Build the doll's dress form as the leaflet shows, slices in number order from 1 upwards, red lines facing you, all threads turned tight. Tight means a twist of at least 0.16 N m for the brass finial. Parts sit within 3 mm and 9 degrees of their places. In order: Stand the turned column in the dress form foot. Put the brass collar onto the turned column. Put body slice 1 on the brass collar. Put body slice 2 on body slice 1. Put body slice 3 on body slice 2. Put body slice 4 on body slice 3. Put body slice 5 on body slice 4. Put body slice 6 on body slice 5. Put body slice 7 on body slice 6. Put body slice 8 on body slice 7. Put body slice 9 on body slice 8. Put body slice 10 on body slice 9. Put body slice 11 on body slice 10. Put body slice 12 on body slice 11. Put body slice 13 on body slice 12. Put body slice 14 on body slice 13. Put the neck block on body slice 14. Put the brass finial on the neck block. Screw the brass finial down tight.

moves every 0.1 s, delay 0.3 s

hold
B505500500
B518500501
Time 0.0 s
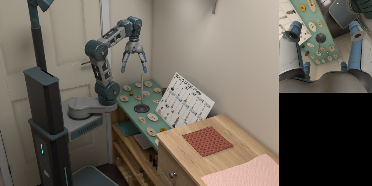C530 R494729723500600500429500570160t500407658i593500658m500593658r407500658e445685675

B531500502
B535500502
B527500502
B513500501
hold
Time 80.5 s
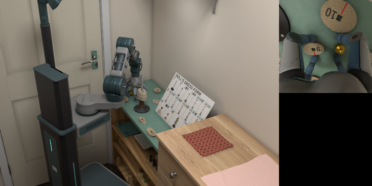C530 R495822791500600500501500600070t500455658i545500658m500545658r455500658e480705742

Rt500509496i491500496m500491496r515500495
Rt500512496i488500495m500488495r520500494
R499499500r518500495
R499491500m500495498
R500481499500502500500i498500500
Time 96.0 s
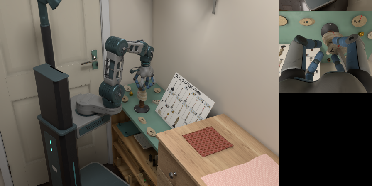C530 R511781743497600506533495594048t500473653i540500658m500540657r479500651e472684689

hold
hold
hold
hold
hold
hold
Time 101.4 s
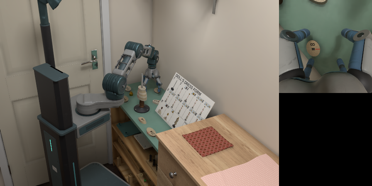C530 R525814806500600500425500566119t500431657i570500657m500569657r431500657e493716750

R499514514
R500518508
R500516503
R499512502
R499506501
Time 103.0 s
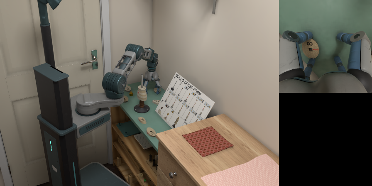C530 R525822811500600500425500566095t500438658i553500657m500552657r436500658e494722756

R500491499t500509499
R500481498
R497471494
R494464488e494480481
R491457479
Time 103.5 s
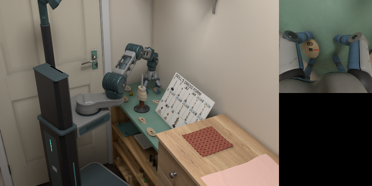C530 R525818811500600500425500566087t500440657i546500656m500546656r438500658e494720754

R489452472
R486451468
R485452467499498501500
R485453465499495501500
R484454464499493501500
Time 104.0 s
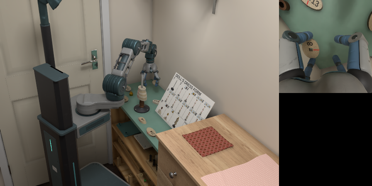C530 R520796800501600501425500566087t500440657i546500656m500546656r438500658e488705740

R484455463499491500500
R484456462499490500500
R483457461499489501500
R482458460499488501500
R481461459499488501500
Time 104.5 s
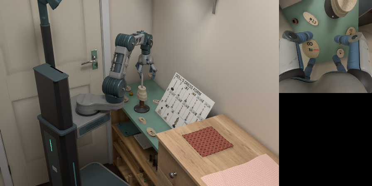C530 R512772781501600501417500556087t500440657i546500656m500546656r438500658e479691718

R481464457499489501500
R480470454499490501500
R480477454499491501500
R483488461499494501500
R488498472499497501500
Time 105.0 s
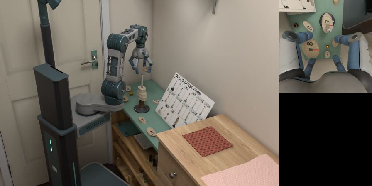C530 R502753760501600501408500539086t500440657i546500656m500546656r438500658e469684694

R493503485
R497502495499499500500
hold
hold
hold
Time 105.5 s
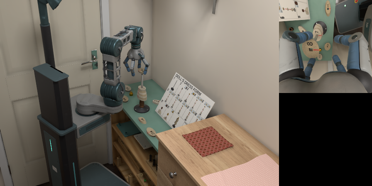C530 R496751747500600501406500533086t500440657i546500656m500546656r438500658e464683682

R501504499500499500500
R502508498501497500500
R501511499
R501512499
R500514500
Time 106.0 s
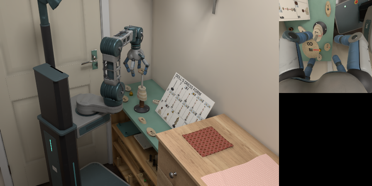C530 R497753747500600501405500531086t500440657i546500656m500546656r438500658e464683682

R500516500
R500521500
R500528500
R500533500
R500534500
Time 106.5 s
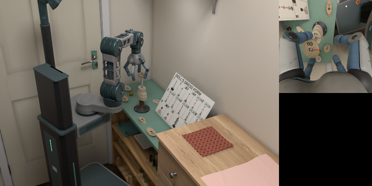C530 R497761747500600501405500530086t500440657i546500656m500546656r438500658e464683683

R500532500
R500527500
R500519500
R500512500
hold
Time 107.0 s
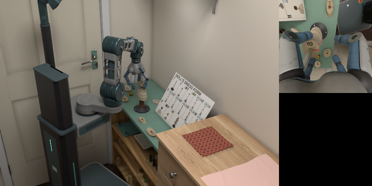C530 R497777747500600501405500530086t500440657i546500656m500546656r438500658e467683687

Rr514501499
Rr514501499
Rr514501499
Rr514501499
Rt500504500r507501500
Rt500500499r501500500
R501501500500499500500t500498500i502500500m500502500r498500500
Rt500496500i505500500m500505500r496500500
Rt500490501i517500501m500517501r490500500
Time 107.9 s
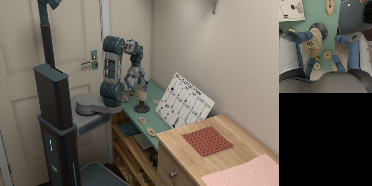C530 R497780747500600501405500530087t500439657i546500656m500546656r437500658e467683688

Rt500484500i524500501m500524501r484500500
Rt500491500r490500500
Rt500499500m500512500r499500500
Ri505500500r505500500
R499498500t500506500i494500500m500493500
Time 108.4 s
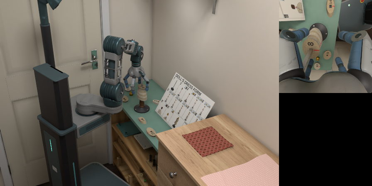C530 R497781747500600501404500530124t500425657i568500658m500567658r423500658e467683688

R497492498t500512500i488500500m500488500r511500500
R494487495500501500500t500512500m500488500r511500500
R489489482t500512500i489500500m500488500r511500500
R486495468t500512500i488500500m500488500r511500500
R493502453t500512500i488500500m500489500r511500500
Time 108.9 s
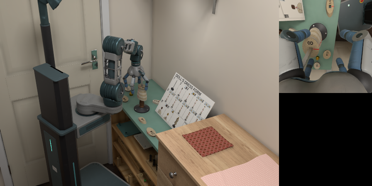C530 R496778746500600501405500530105t500437658i562500658m500562658r434500658e466683686

R503508445t500505500i495500500m500495500r511500500
R513512442r501500500
R520514444499503501500t500508498i488500497m500488497r510500498
R527516447499511500500t500503500i498500500m500498500r505500500
R531517449499519500500t500507499i490500498m500490498r512500498
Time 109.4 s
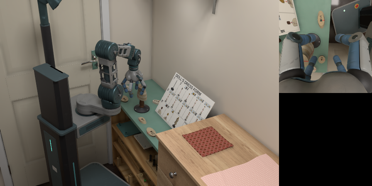C530 R495779722500600502405500530081t500450658i550500658m500550658r448500658e456683669

R534517452499526500500t500498501i504500501m500504501r500500501e510500500
R537517454499531500500
R539518456499535499500i505500501r496500501
R541519459499538499500
R543520462499539499500t500499500
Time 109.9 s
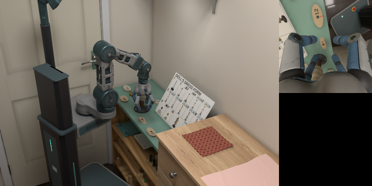C530 R511788696499600501421499562072t500454657i545500657m500545657r454500658e459683667

R545521463499539499500
R546522465499538499500
R547523468500536499500
R547526472500532499500
R545528476499527499500
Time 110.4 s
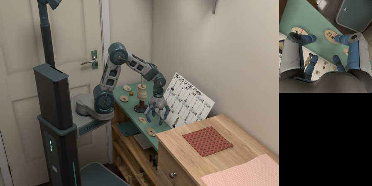C530 R533799676499600500478500598076t500452658i547500657m500547657r452500658e478688668

R534528484499519499500
R521524491499511499500
R510514497
hold
R501500501500501499500
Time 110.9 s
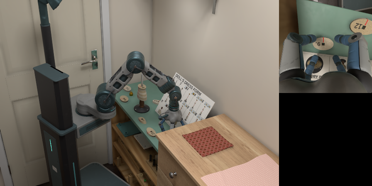C530 R552812664499600500519500598076t500452658i547500657m500547657r452500658e499699665

hold
hold
R500506501
R499512502500501500500
R499516501e505509498
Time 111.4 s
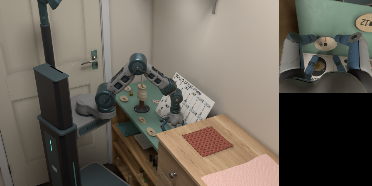C530 R553814664500600500521500598076t500452658i547500657m500547657r452500658e500700665

R500516501
R500512500
R501508501
R500504500
hold
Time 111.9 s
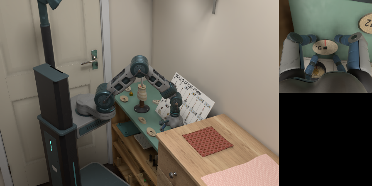C530 R553821665500600500522500598076t500452658i547500657m500547657r452500658e503704665

hold
hold
Rt500512500i488500500m500488500r513500500
hold
R500500500500499500500t500513500i488500500m500488500r513500500
Rt500502499i497500499m500497499r504500498
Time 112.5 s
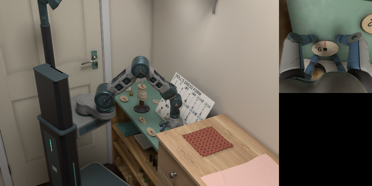C530 R553822665500600500522500598071t500455658i545500658m500545658r455500658e503704665

Rt500505497i491500496m500491496r510500496
R500499501500500500500t500509496i485500494m500484494r516500494
R500490501t500510497i484500495m500484495r517500495
R499479502500501500500t500510497
R495467508r516500495
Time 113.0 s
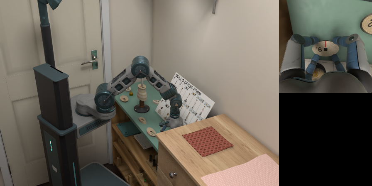C530 R553822665500600500521500598060t500461657i540500657m500540657r460500658e503704665

R491459517500501500500
R486453527
R483450533500501501500
R481450537500502501500
R479452539500502501500
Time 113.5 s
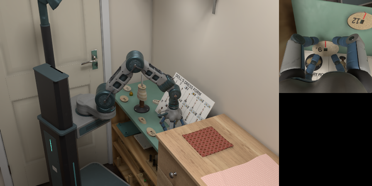C530 R549804671501600500522500597060t500461657i540500657m500540657r460500658e492694668

R478454541500502501500
R478455543500502501500
R477457545500502501500
R476459546500502501500e479494505
R475461547500502501500
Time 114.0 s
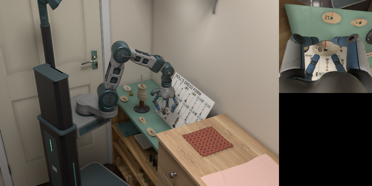C530 R539779691501600500526500597060t500461657i540500657m500540657r460500658e474685675

R475463548501502501500
R475466551501502501500
R474469552500502501500
R472473553500502501500
R471477555
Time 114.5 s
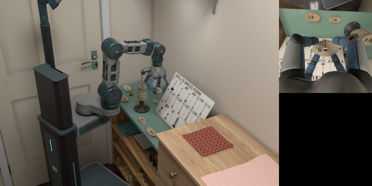C530 R526759715501600500530500595060t500461657i540500657m500540657r460500658e465683678

R471484556500501501500
R472491555500501501500
R477499545
R484505532
R491505516501500500500
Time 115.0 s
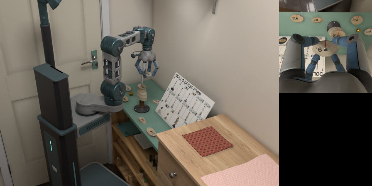C530 R511749743500600499533500595060t500461657i540500657m500540657r460500658e466683687

R497502506
hold
hold
hold
R500505498501501501500
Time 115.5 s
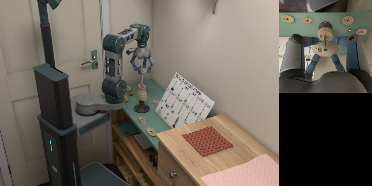C530 R506750752500600500533500594060t500461657i540500657m500540657r460500658e467683692

R501511498
R501514498
R500514500
R499516500
R500520500
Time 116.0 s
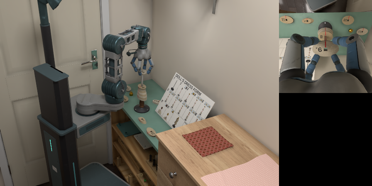C530 R507754751499600501534500594060t500461657i540500657m500540657r460500658e467683691

R500527500
R500533500500501500500
R500535500
R500533500
R500524500
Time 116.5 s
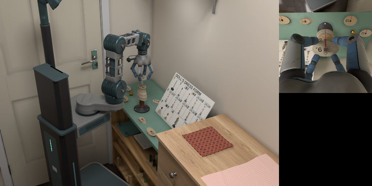C530 R507767752499600501534500594060t500461657i540500657m500540657r460500658e468683693

R500514500
R500506500
hold
hold
Rt500507498i488501496m500488496r512501496
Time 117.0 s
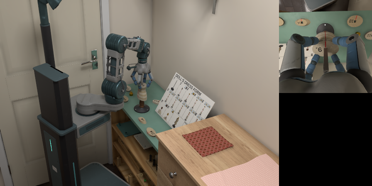C530 R507778752499600501534500594060t500461657i540500657m500540657r460500658e471683696

R500500500500499500500t500502499i496500499m500496499r504500499
Rt500499500i501500500m500501500r499500500
R500499500t500497500i503500500m500503500r497500500
R499493502t500495500i505500500m500505500r495500500
R497486506500501500500t500483500i517500500m500517500r483500500
R490485517t500484500i516500500
R482489528500501500500t500489500m500511500e502502512
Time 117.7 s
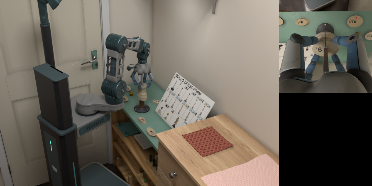C530 R507777752499600501534500594065t500458657i542500657m500543657r457500658e470683696

R471496539499501500500
R464502542499502500500
R460512541500502500500
R460522537500502500500
R462532531500502500500
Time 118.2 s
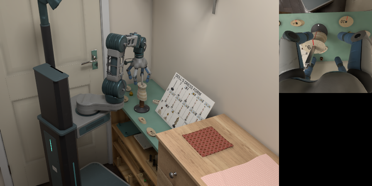C530 R497772764500600500536500593097t500442657i558500657m500558657r442500658e470684704

R464539528501502500500
R468545523501502500500
R472548519501503500500
R477551516
R481551513501501500500
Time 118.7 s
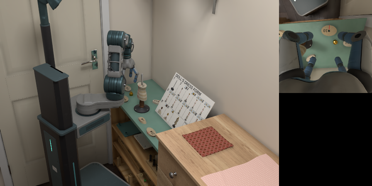C530 R478787782500600499539500592098t500441657i559500657m500558657r441500658e468686722

R488543508e497516529
R494531504e499515520
R499516501501501501500
hold
hold
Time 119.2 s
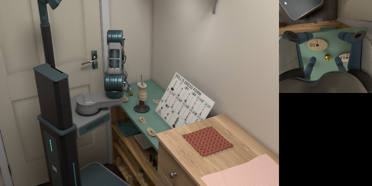C530 R467811789501600499542500591098t500441657i559500657m500558657r441500658e466694740

R501500499
hold
hold
R507503503
R513508506
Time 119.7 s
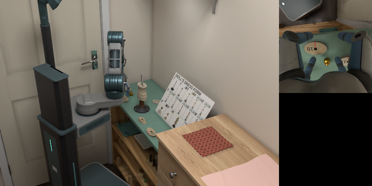C530 R467814789500600500543500590098t500441657i559500657m500558657r441500658e466695741

R513514505
R508518503
R503516501500499499500
R501512501
R500506500
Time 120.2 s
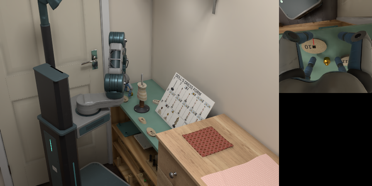C530 R472819791499600500543500590098t500441657i559500657m500558657r441500658e468698745

hold
hold
Rt500506500i494500500m500494500r506500500
Rt500512500i488500500m500488500r512500500
Rt500512500i488500500m500488500r512500500
Rt500504500i488500500m500488500r502500500
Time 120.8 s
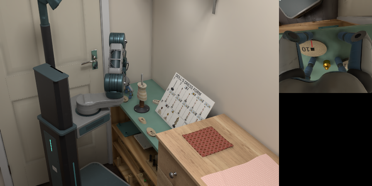C530 R472822791500600500542500591097t500442657i559500657m500558657r442500658e468700747

Ri499500500m500498500r505500499
R500499500t500507498i494500498m500494498r513500497
R500491500t500512497i489500496m500489496r522500495
R500481499t500513497i485500496m500485496r522500495
R502470498m500490497r521500496
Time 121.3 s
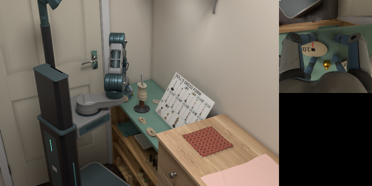C530 R472822791500600500542500591076t500450658i546500657m500545658r447500658e468700747

R504462496i495500499
R507453493500499500500m500499500
R510446490500498500500
R512443488
R513443487499498501500
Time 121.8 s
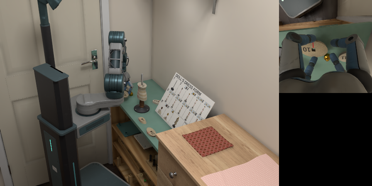C530 R473808790500600500542500591061t500451657i532500653m500531653r449500657e468692736

R514444486499497501500
R516445484
R518446482499498500500
R520447481499498500500
R523450478499498500500
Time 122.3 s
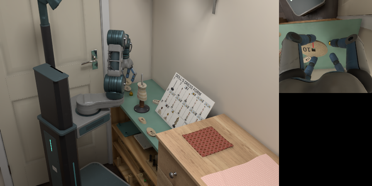C530 R480779783500600501538499593061t500451657i532500653m500531654r449500657e468685715

R526455474499498500500
R531466469499498500500
R534478466499498500500
R530492470e504500482
R522501478
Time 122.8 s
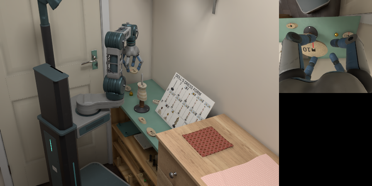C530 R491753771500600501534499594061t500451657i532500653m500531654r449500657e467683702

R511504489
R504502497
hold
hold
hold
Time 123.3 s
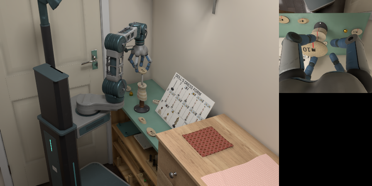C530 R502751760499600500533500594061t500451657i532500653m500531654r449500657e468683697

R498503500499498498500
R498506499498496498500
R498509499498496498500
R499511500
R500512500
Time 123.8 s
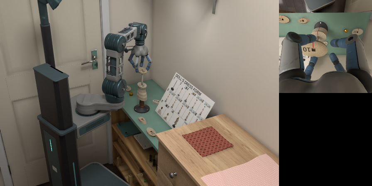C530 R502751760501600499531501595061t500451657i532500653m500531654r449500657e468683697

R500513500
R500516500
R500520500r520501496
R500526499r520501496
R500530499r520501496
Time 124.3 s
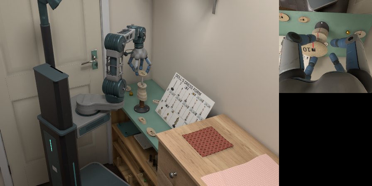C530 R502758760502600498529502596061t500451657i532500653m500531654r449500657e468683698

R500528500r520501496
R500524500r520501496
R500517500r520502496
R500510500r521502496
R500505500r521502496
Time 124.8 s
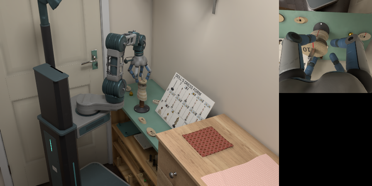C530 R502771760502600498529502596061t500451657i532500653m500531654r449500657e470684700

Rr520502496
Rr520502496
Rt500511498r520502496
Rr521502496
Rt500506499r510501498
Rt500501500r499500500
R500500500500499500500t500498500i502500500m500502500r498500500
Rt500496500i505500500m500505500r497500500
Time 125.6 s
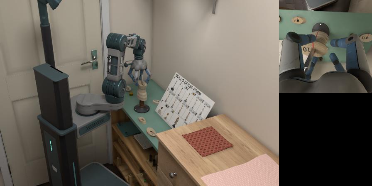C530 R502775760502600498529502596061t500451657i532500653m500531654r449500657e471684701

Rt500489500i518500502m500518502r491500500
Rt500484500i525500503m500525503r485500500
Rt500490500i522500503m500522503r490500500
Rt500499501i514500502m500514502r499500500
Ri507500501m500507501r504500500
